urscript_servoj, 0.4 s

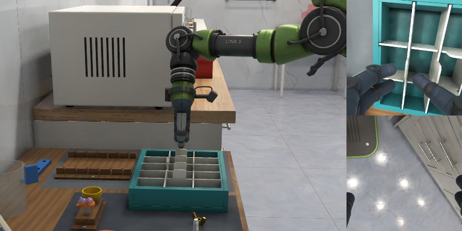R joints -4 -45 134 0 -110 -1, 195 -212 191, 34 3 -94, 94 8 34, 126, tips 0 -75 146, 12 74 147, -12 74 147. L joints 13 -10 98 -31 -100 -68, 360 330 101, 8 -9 -99, -60 79 -12, 20, tips 0 19 145, 12 -18 146, -12 -18 146. Torso joints 816. Base. Camera -370 1245 470, 62 -74 -25, -77 -64 1
servoj([-0.0743, -0.7775, 2.3453, -0.0014, -1.9201, -0.0112]) # right
rq_move(0) # right
set_thumb([0.000, -0.075, 0.146]) # right
set_index([0.012, 0.074, 0.147]) # right
set_middle([-0.012, 0.074, 0.147]) # right
servoj([0.2342, -0.1766, 1.7090, -0.5388, -1.7492, -1.1885]) # left
rq_move(214) # left
set_thumb([0.000, 0.019, 0.145]) # left
set_index([0.012, -0.018, 0.146]) # left
set_middle([-0.012, -0.018, 0.146]) # left
set_torso([0.816])
set_base([0.000, 0.000, 0.0000])

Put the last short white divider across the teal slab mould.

servoj([0.3063, -0.2512, 1.9479, -0.5700, -1.8500, -1.3405]) # left
rq_move(205) # left
set_thumb([0.000, 0.022, 0.144]) # left
set_index([0.012, -0.020, 0.146]) # left
set_middle([-0.012, -0.021, 0.146]) # left
set_base([0.000, 0.000, -0.0001])
